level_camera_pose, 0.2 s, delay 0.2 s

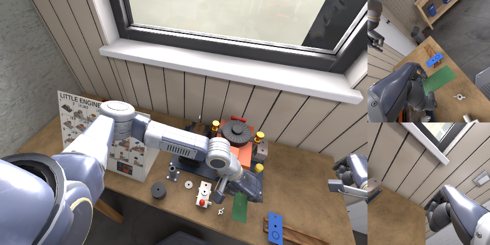R 489 502 232, 19 91 36, 39 -41 83, 0, tips 21 44 80, 17 48 125, 6 44 74, -10 40 66, -22 38 60. L 196 610 178, 0 100 -1, -94 0 34, 25, tips 17 -20 107, 16 -75 108, 6 -45 63, -10 -43 56, -22 -41 51. Base. Camera 690, 0 76 65, 100 0 0
R622625308519591536539459583000t500500500i500500500m500500500r500500500l500500500 L549653295500600499406500534025t500500500i500500500m500500500r500500500l500500500 B500500500

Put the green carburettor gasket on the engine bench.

Ri499501500m500500501 L557671295501600500406501533010t499490496i502512496
